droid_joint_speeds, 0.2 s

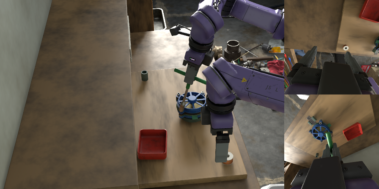R joints 111 17 100 92 -30 -137 -26, 460 -10 219, 21 -9 -97, 43 90 0, 11. L joints 169 48 30 114 -14 -103 70, 409 261 206, 0 0 -100, 0 -100 0, 94. Torso joints 607. Base. Camera 538 1026 982, 6 -78 -62, -100 -1 -7

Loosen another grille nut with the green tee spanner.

[-0.05, 0.02, 0.02, -0.34, 0.25, -0.05, -0.24, 1.00, 0.03, 0.01, -0.01, 0.02, 0.00, -0.01, 0.01, 0.00, 0.000, 0.000, 0.000, 0.00]
